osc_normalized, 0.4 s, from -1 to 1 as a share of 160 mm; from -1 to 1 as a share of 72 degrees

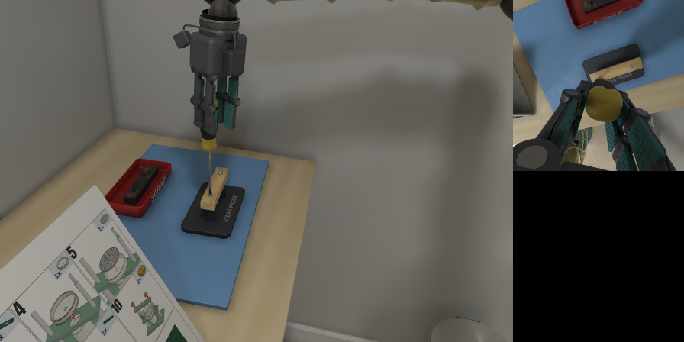R 714 -354 1052, 2 3 -100, -28 -96 -3, 31. Base. Camera 346 209 1360, 38 -76 -53, -88 -48 7

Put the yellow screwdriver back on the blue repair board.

[0.006, -0.002, 0.106, -0.002, 0.001, 0.041, 0.54, 0.000, 0.000, 0.000]
